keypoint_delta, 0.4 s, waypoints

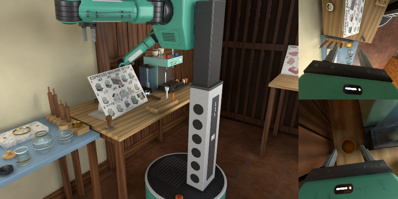R -162 566 1948, 34 85 41, 77 0 -63, 73. L -348 140 1378, 0 100 1, 78 1 -63, 64. Base. Camera 628, -1 35 94, 100 2 0

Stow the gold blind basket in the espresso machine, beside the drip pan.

R513529515500500500500501501 L500500500 B500500500
